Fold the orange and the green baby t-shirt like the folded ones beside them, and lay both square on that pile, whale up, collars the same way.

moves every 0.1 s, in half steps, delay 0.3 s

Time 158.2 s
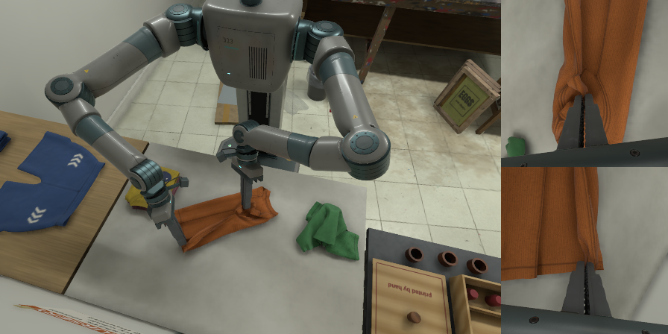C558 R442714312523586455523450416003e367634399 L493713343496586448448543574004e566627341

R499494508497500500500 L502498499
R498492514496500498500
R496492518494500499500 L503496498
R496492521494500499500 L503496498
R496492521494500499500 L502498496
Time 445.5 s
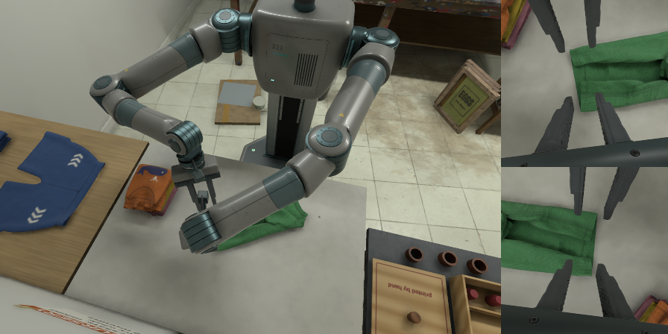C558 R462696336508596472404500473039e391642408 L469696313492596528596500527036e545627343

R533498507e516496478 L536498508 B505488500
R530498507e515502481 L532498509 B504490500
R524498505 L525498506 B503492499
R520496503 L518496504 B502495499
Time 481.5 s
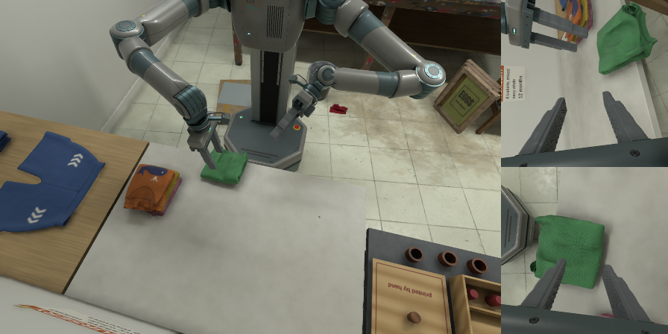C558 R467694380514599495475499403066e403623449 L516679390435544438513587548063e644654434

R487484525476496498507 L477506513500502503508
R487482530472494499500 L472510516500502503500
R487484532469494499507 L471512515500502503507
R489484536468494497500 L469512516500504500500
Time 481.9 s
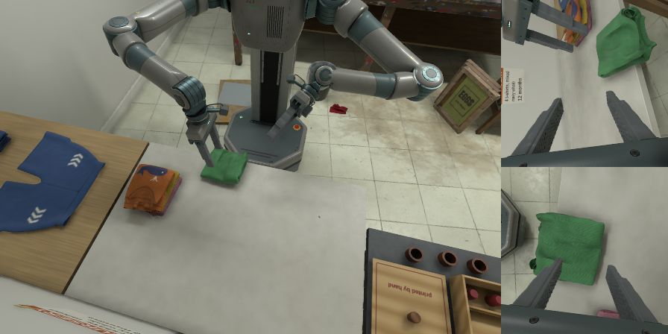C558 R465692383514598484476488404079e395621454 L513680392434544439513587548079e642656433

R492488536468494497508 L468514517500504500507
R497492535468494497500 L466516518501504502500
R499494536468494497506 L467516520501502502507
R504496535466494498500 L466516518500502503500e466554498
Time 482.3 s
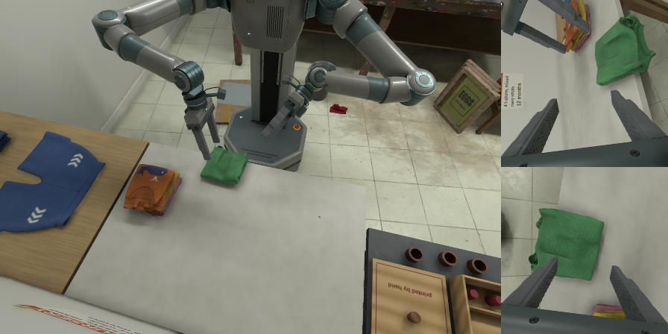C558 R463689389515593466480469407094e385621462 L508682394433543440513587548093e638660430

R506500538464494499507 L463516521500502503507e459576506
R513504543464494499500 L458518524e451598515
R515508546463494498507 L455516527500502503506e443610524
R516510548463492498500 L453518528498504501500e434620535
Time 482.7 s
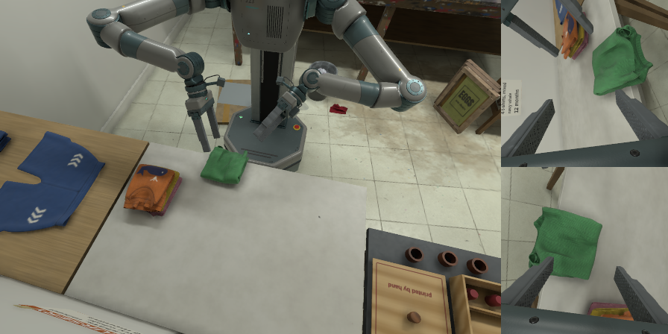C558 R464689394518585450482453414107e379624468 L503685397431543441513587548107e634665429

R516514548463492498506 L453520528498504501507e428630550
R517514545462492499500 L457522525e421634565
R519516541463494498507 L461522522501502502506e421628575
R525510529470492497500e495610536 L474518515e440594563
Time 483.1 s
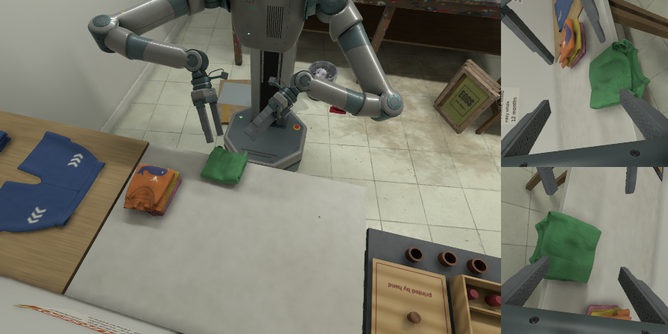C558 R466691403521570431485433427120e372635476 L494689402429542443513587548120e621688435

R525506516479494496500e504632542 L486512508e463558543
R513502508488496497500e512646552 L494508505e482532526
R496504505490500500500e516644563 L496506505e487524520
R498502504490500500500e530648565 L498506504e489520518
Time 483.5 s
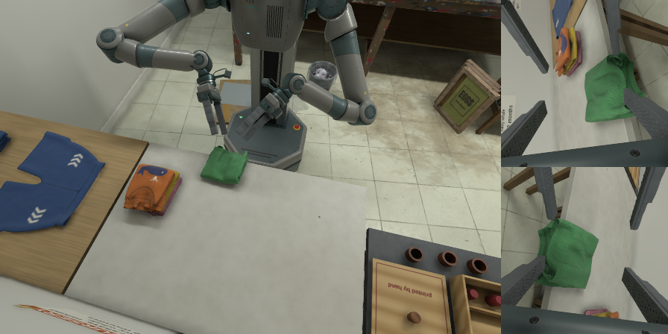C558 R470693408525555421487421440127e371653482 L488692404428542444513586548126e610706446

R514498505488496501500e553660563 L496504505498500501500e491520517
R521496504489494498500e576672567 L496506505e489518518
R508500504489498498500e592674581 L497504502e489518518
R482512506492504499500e606668600 L497506502e487520520
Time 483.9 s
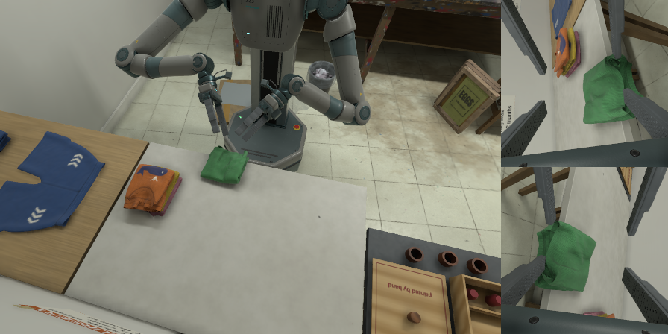C558 R471694409526551418488418445127e376679492 L488694405428542444513587548126e608710449

R476524505493506500500e634668609 L498516504501500502500e485530537
R482532506491504502500e654654609 L498528504e483542553
R492544503e656628603 L501542502e479552574
R496556501e640596595 L500556500e475558592
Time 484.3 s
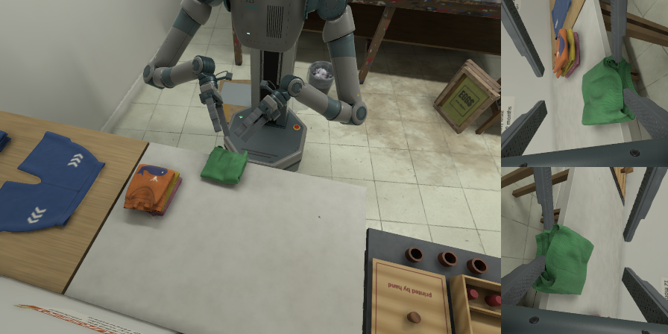C558 R470695409527547416488415449127e393708508 L487696405428541444513587548126e606714453

R499568498497502500500e618570586 L500568500e473558601
R500576497e595550576 L499574498e475550597
R500570497e568534564 L500568497e484536578
R499560496e542518546 L499558496e492522556
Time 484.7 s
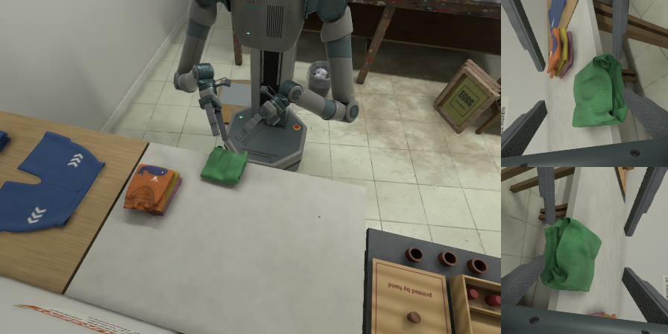C558 R469703410527545415488414451127e413724521 L487703405428541445512587549126e603721463

R498546494 L498546494e497512535
R500536493 L498536494e500506520
R500526493 L500526493e502504509
R499518496 L501518494e502502503
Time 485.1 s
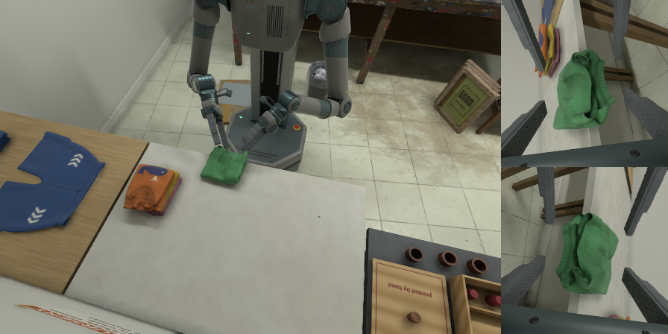C558 R469715409527544414487414451127e426731533 L486715405428541445512587548126e600728478

R500510497 L499510496
hold
hold
hold
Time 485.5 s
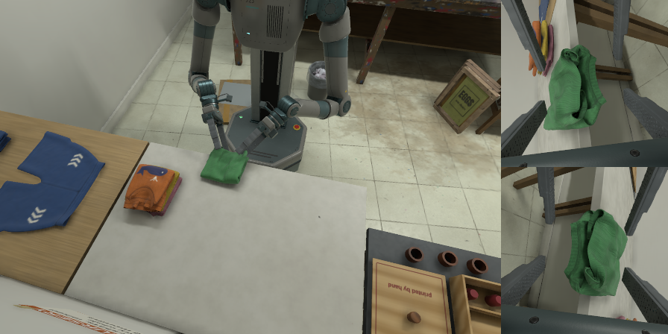C558 R468720407526544414487413452127e427732535 L486720403428541444512587548126e600728481

hold
hold
L501498502
L503498500
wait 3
R499498496 L499498496
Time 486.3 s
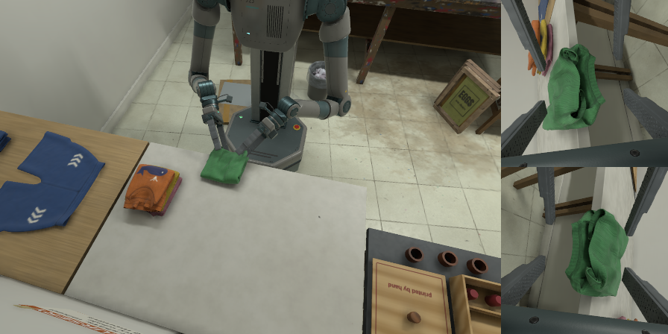C558 R469720407526544414487414451127e427732535 L486720403428541444512587549126e600728481

R496498488 L497498490
R493498478 L494498479
R493496470 L493496470
R491494464 L491494464
R490492460 L490492460
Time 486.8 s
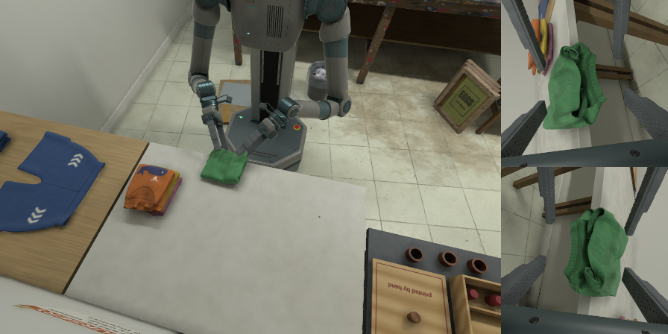C558 R468720405526544414487414451127e427732533 L486720401428541444512587548126e600728479

R488490461 L490488460
R491484464500500500495 L491484464500500500496
R493478475 L493478475
R496472485500500500486 L496474485500500500486
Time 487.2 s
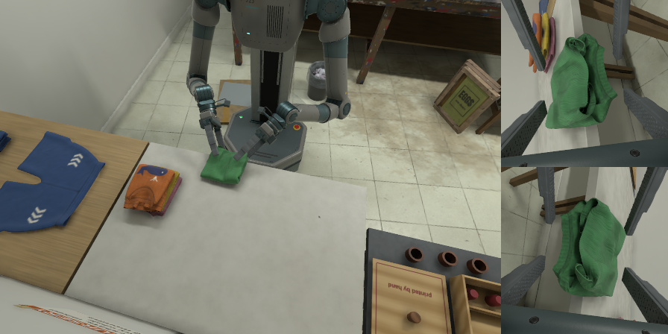C558 R466719398526544414487414451127e425731527 L484719394428541444512587549126e598727473

R500468500 L500470500
R503466510498500501485 L503466510500500500486
R504470515 L502468513
R504474512500500500488 L502472513497500500488
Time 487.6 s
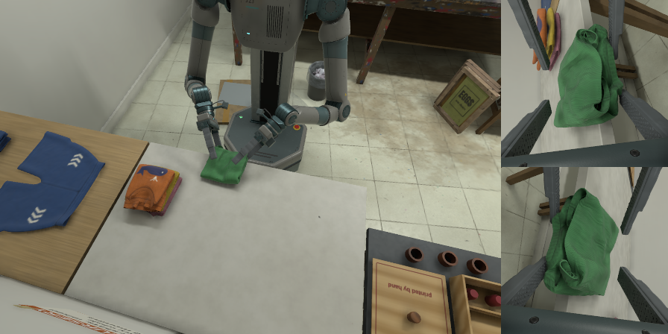C558 R465715395526544414487414451112e424729521 L483716390428542445512586549111e596725468

R502478509 L502480509
R501482504500500500495 L502484506500500500495
L501488504
R501492502
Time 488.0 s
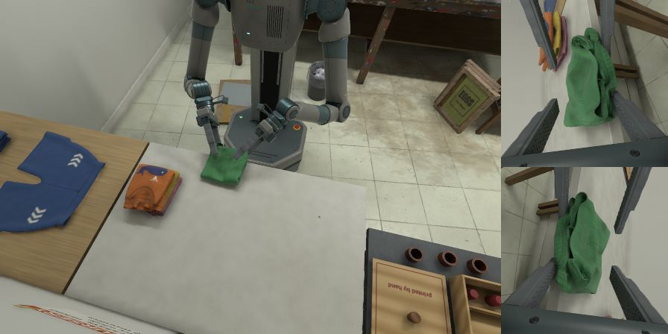C558 R466711397526544414487414451085e424729520 L484711392428541444513587548085e596725468

hold
hold
hold
R501504504499500498488 L501502504500500500488
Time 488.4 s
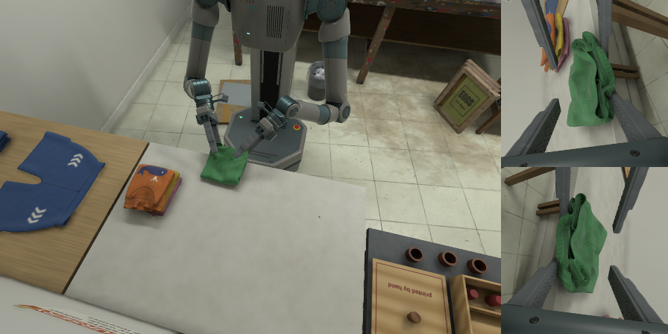C558 R466710397526544414488413451080e424729520 L484710393428542444512587549080e595724467

R500508507500500500476 L502508506500500500476
R503512510 L502512509
R503512510500500500490 L503514510500500500489
R503514510 L503512510
R502514509500500500490 L502512509500500500490
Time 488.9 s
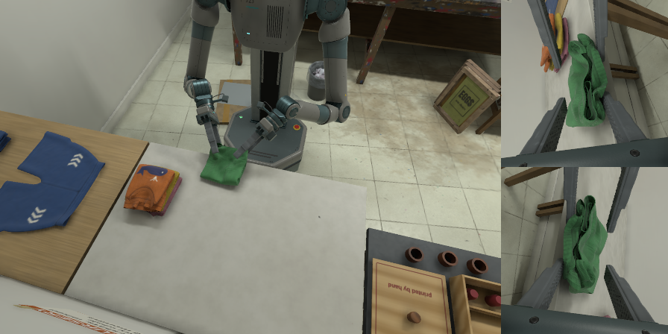C558 R466710397526544414487413451056e424729521 L484710393428542444512587549056e596725468

R502512509 L502510509
R502510509500500500490 L502512509500500500490
R502510509 L503510508
R502510509500500500492 L503510508498500501492
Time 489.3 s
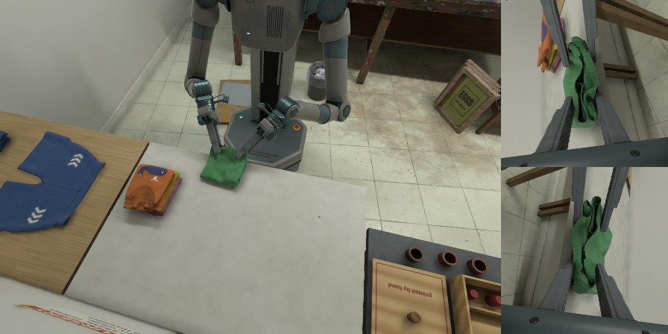C558 R466713399526544414487414451035e424730524 L484713394428542445512586549035e597726470

R503510508 L503508508
R503508508498500501494 L502508506499500498494
R502506506 L502508506
R502506506500500500494 L502508506500500500494
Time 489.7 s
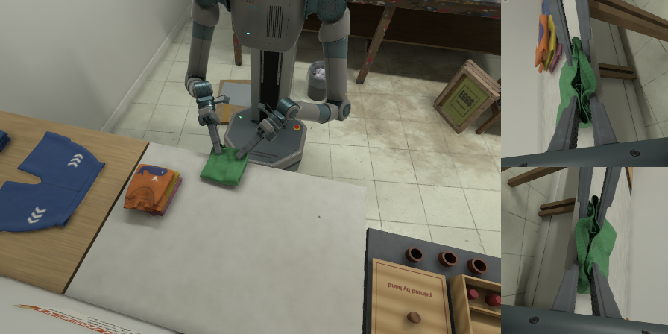C558 R466715400526544414487414451018e425730526 L485715396428541444512587548018e598726472

R501504504500500500494 L500506507500500500494
R501504504500500500495 L502506506
R501504504500500500495 L501504504
hold
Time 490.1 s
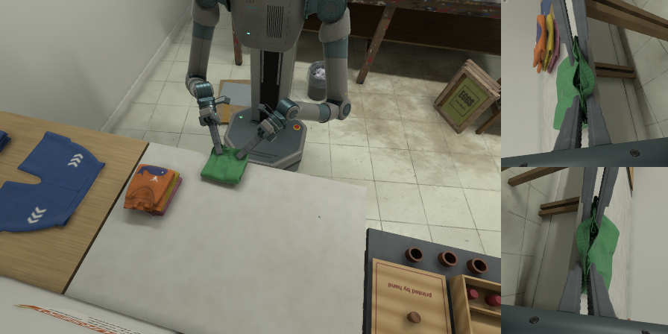C558 R467716401526544414488413452009e425730528 L485716396428541444512587548009e598727474

hold
hold
hold
hold
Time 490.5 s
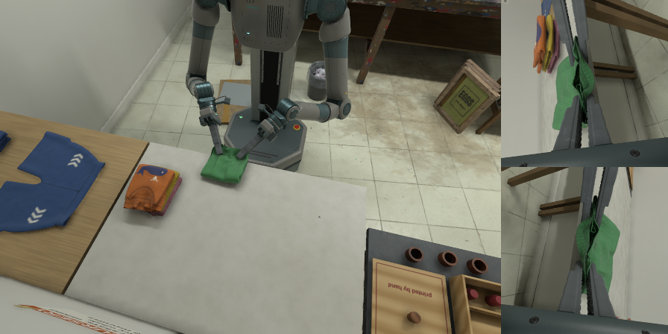C558 R467717401526543414488413452008e425731528 L485717397428541444512587548009e598727474

R500500503504500499500 L500500503504500499500
R500496500 L500498500
R500492500509500498500e505498476 L500492500508500497500
R500486500510500497500 L500486500510502497500
R499478498513500498500 L499480498513500498500
R499472496513500498500 L499474498515500496500
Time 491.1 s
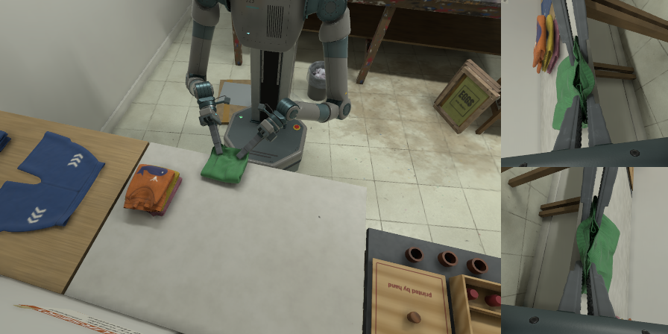C558 R467716401526545415487414451008e425730527 L485716397428542445513586549009e598726473

R500466497515500496500 L499466498516500495500
R500460500519500495500 L500458500518500494500
R500452500522500493500 L500452500524500495500
R498448501528500494500 L500450503528500494500
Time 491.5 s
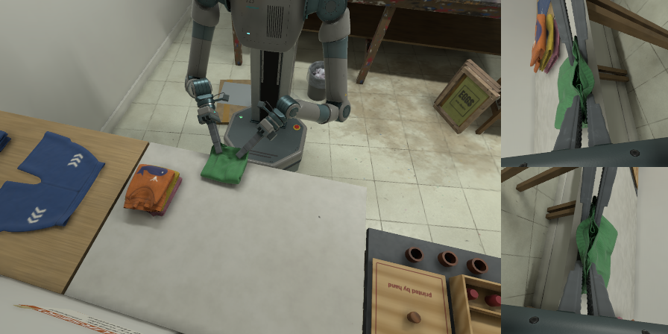C558 R467713401527551419485419444008e425729519 L485712396429548449515581556008e595724466

R500446503531500491500 L500446503530500493500
R502442506534500492500e479444390 L499442506531500491500e451456419
R502440509534500492500e465432391 L500438507533502490500e447450420
R500438510534500492500e453420395 L500436510534502492500e447446420
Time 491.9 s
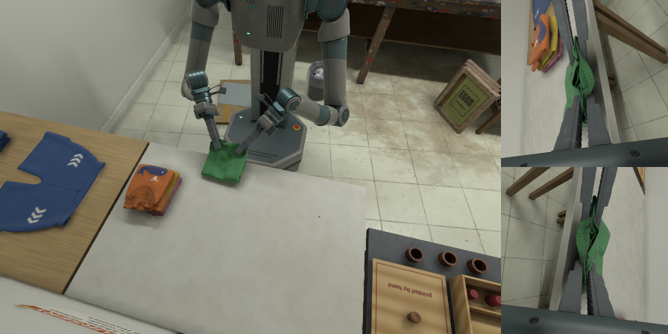C558 R467704400530562427482429432008e423723503 L485704396431558457517571568008e590719454

R498438511534498492500e450416405 L501438512534500492500e463434415
R500438513534498492500e453414412 L501438514533500490500e479424413
R501438517531498491500e456414423 L502438516531500491500e490416414
R504438522530500493500e459414433 L503438520530502493500e498414421
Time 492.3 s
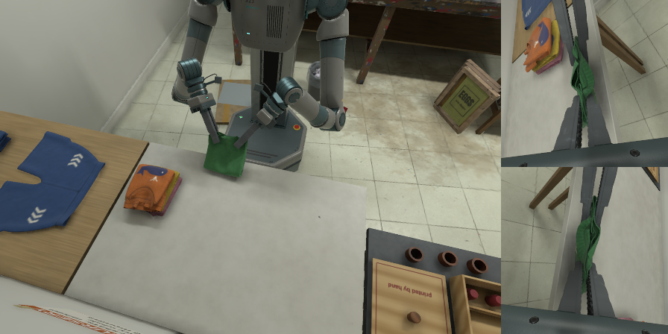C558 R467694402533574441478445419008e416711485 L484694397434569470521555581008e581710440

R505438529530500493500e453412445 L505438529530500493500e508410428
R506436538528500494500e446408453 L506436538527500492500e518406431
R508436547527500492500e442408464 L509436548527500492500e526404438
R508438554527500492500e441408472 L511438554527502492500e528404444
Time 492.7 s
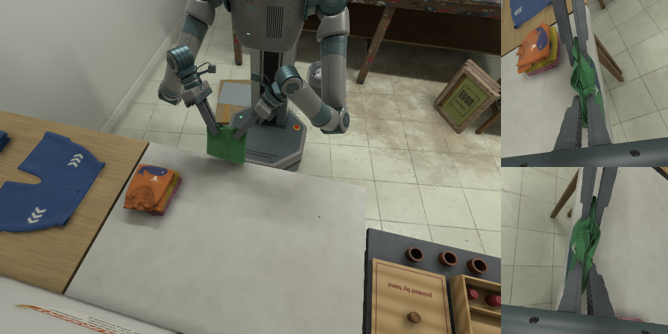C558 R467683405537582455477462411008e408696473 L485683400438577484523538590008e581695426

R512442559527500492500e443410481 L512442559528502494500e532406453
R512448562527498492500e445414487 L513448560526500495500e535410461
R513456563524498492500e451424495 L513456563524500495500e530424470
R514462565521498494500e456434501 L514462565519500495500e519442478
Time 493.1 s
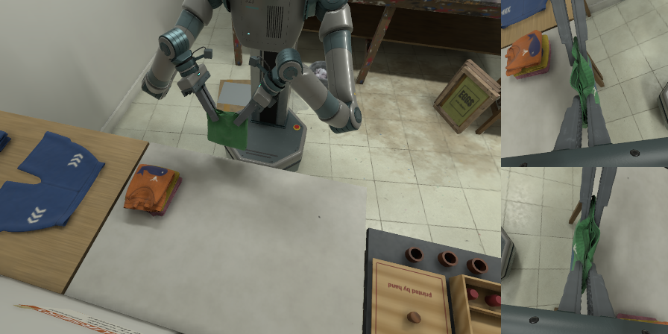C558 R468673413540586469475477406008e398679467 L486672409442581496525522594008e585678416

R515466566516500495500e459442506 L512466566518502497500e515452483
R515470566514500495500e460446507 L514470565515502496500e518456487
R514476565512500496500e461448512 L514474562513502498500e513466490
R515480559510498497500e462450513 L515480559510500497500
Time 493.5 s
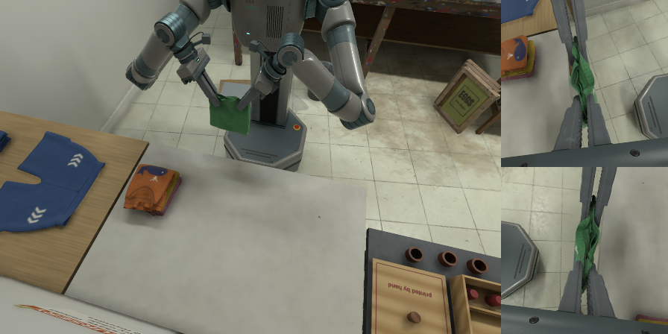C558 R471666424543588480475490404008e390666466 L489666420444583506525510596008e589666411

R513484550509498498500e465452514 L512486552509500498500
R510488543508500497500e468456517 L508490544506500498500
R507492532506500498500e475472514 L507492532504500499500
R505494524 L507494525504502499500
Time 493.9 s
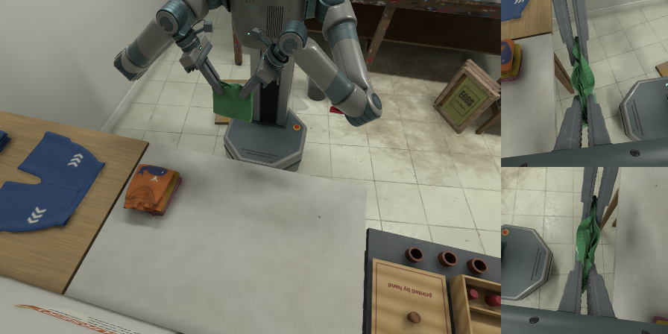C558 R473662434544588485475497403008e383657468 L491662430445583511525503597008e591661409

R504496515
R503498508502500499500
hold
hold
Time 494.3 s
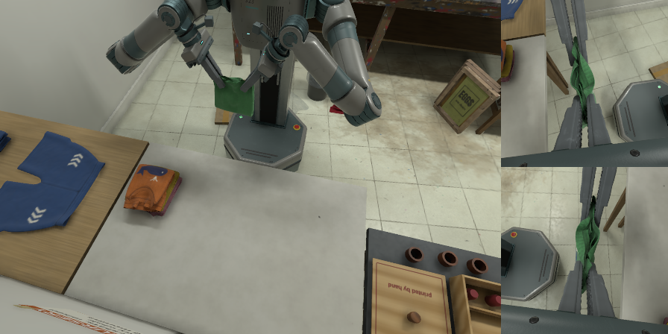C558 R474661439545588487475499403008e380653470 L492661434446583514525501597008e590660409

L500498503
hold
hold
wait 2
B504499500
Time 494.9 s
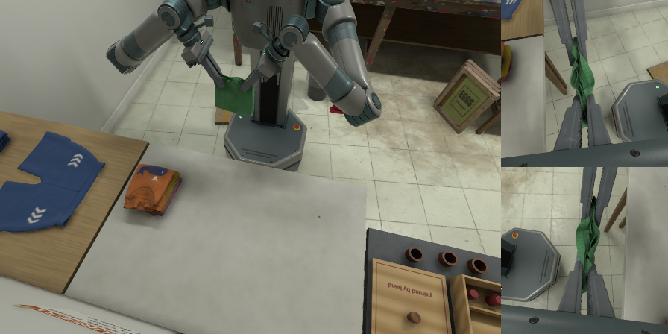C558 R474661439546588488475500403008e380653470 L492661434446583514526500597008e590660409

B514496500
B527493500
R496502495 B538490500
B544488501
B544488501
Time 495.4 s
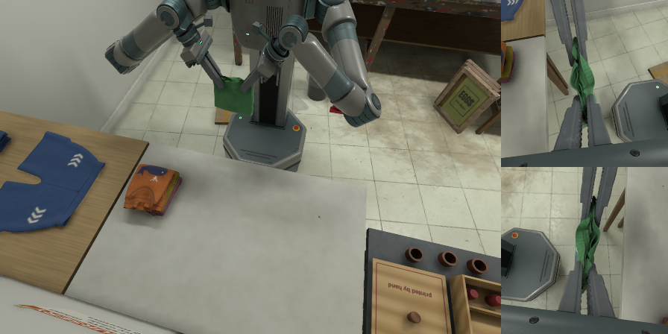C558 R472661435545588487474499403008e377653465 L490661430446583514526501597008e587660404

B538489500
B528492500
B515496500
B506497500
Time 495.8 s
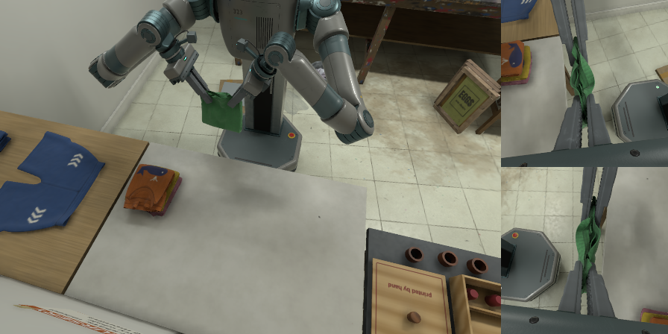C558 R461662417546588488475500403008e368653449 L479661412446583514525500597008e578660388

B508491500
B517481501
B527472501
B534464500
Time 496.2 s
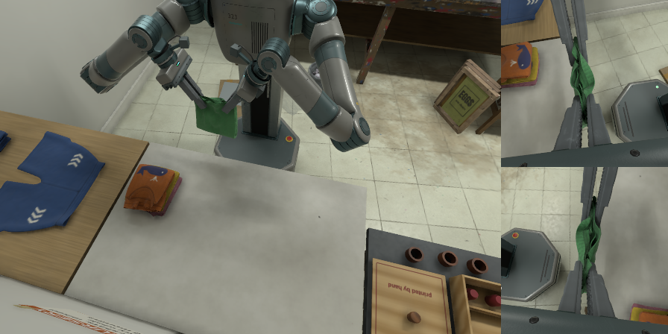C558 R459661414545588487475499403008e364653444 L477660410446583514526501597008e574660383

B540458500
B543455500
B544454501
B543455501
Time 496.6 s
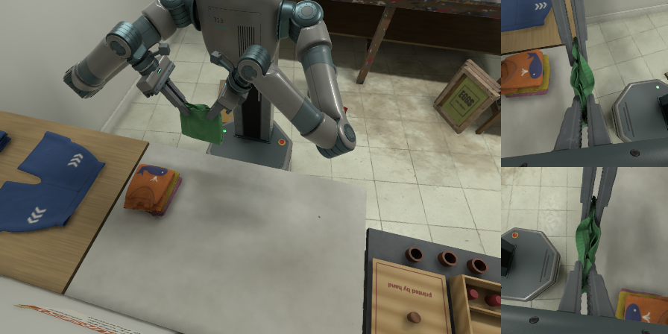C558 R441662403546588488475500403008e347653435 L458661399446583514525500597008e557660374

B541457501
B536462500
B529469500
B522477500
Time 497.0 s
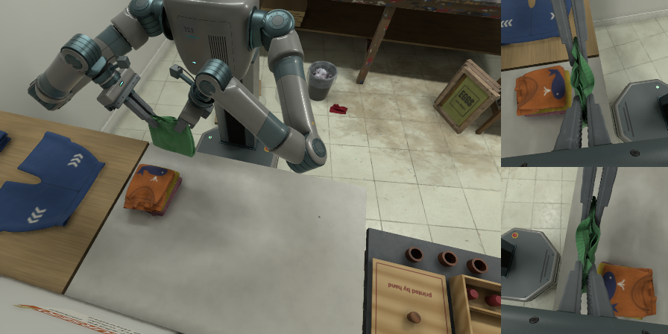C558 R417661390546588488475500403008e324653421 L435661386446583514525500597008e534660361

B513486500
hold
R505498504501500502500
R505496504
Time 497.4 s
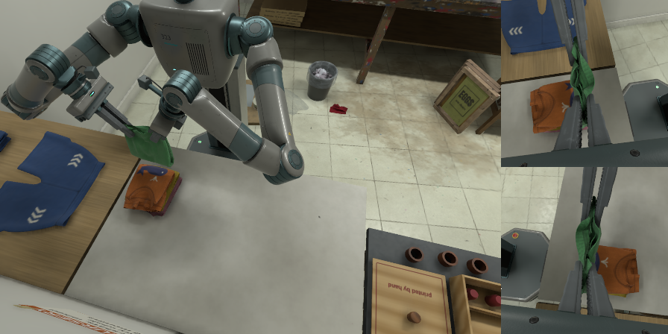C558 R404661383546588488475500403008e311653414 L422661379446583514525500597008e521660354

hold
hold
hold
hold
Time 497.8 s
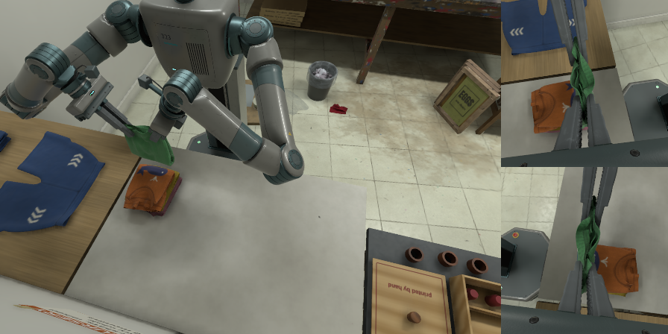C558 R405661384545588488475500403008e311652414 L423661379446583514525500597008e521660354

hold
hold
hold
hold
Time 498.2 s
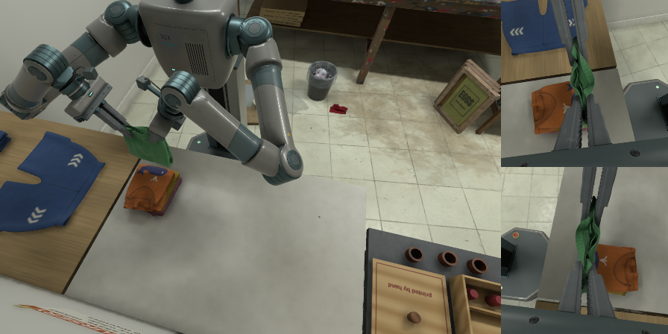C558 R405661383545588488475500403008e311652414 L423661379446583514525500597008e521660354

hold
hold
hold
hold
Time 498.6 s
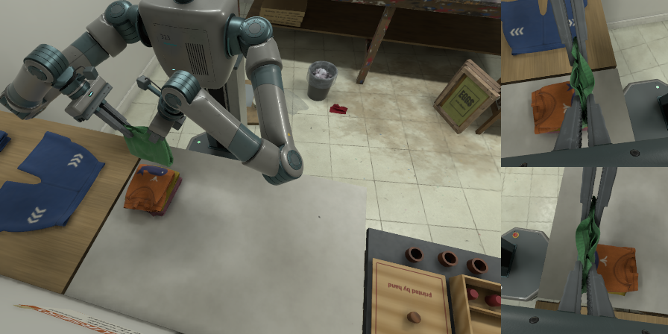C558 R405661383545588488475500403008e311652414 L423661379446583514525500597008e521660354

hold
hold
hold
hold
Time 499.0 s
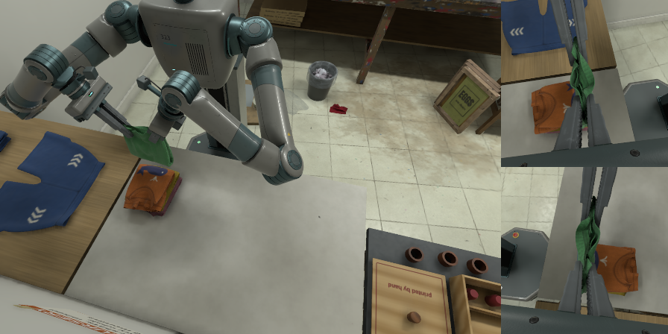C558 R405661383545588488475500403008e311652414 L423661379446583514525500597008e521660354

hold
hold
hold
hold
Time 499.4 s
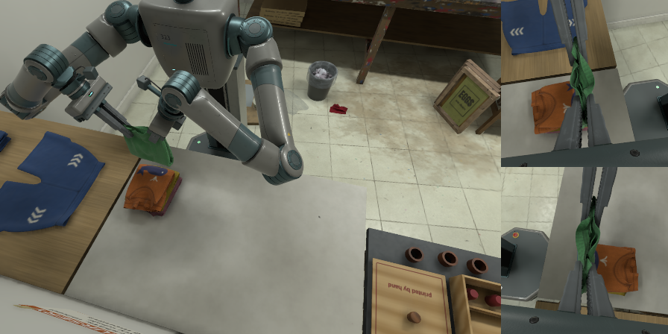C558 R405661383545588488475500403008e311652414 L423661379446583514525500597008e521660354

hold
hold
hold
R501500502503500500500 L501500502502500499500
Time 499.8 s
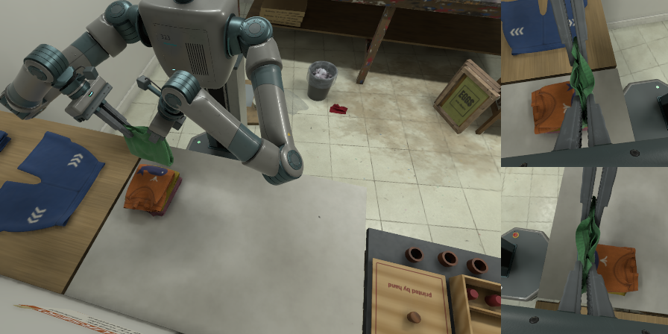C558 R405661383545588488475500403008e311652414 L423661379446583514525500597008e521660354

R500500500506500498500 L500500500506500498500
R500502500510502497500 L499502498510502497500
R499504498514502495500 L498504497513502498500
R498508497518502494500 L499508496518502497500
R499510496521502494500 L498510494521502494500
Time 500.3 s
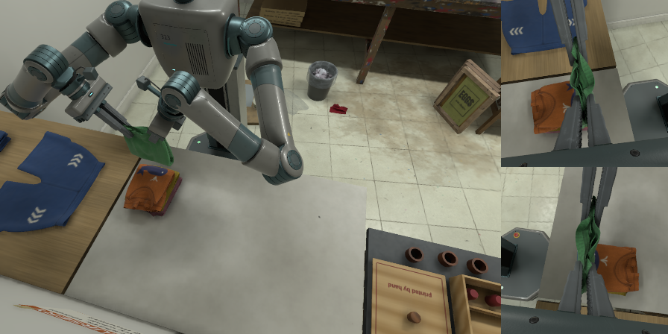C558 R405661383546588490475502403008e311653414 L423661379446583515525498597008e521660354

R498514494525504493500 L497514492527504492500
R497516492530504493500 L496516491528504491500
R497518492531504491500 L496518488531504491500
R497520490531504491500e503510500 L496520488531502491500
